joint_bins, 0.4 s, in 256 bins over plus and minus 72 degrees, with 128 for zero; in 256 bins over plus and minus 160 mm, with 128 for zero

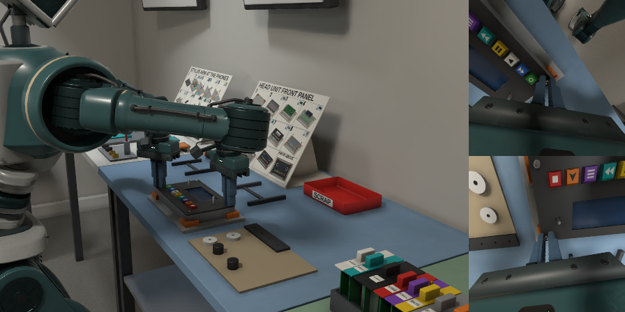R joints 81 48 -94 108 -99 82 -114, 430 -197 53, 0 0 -100, 10 100 0, 8. L joints 82 23 -97 111 80 -83 114, 365 31 53, 0 -1 -100, -42 91 -1, 8. Torso joints 386. Base. Camera -311 -1129 507, 61 75 -27, 78 -63 0

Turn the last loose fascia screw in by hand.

127 128 130 128 128 129 212 0 131 127 125 128 130 131 44 0 128 128 128 128
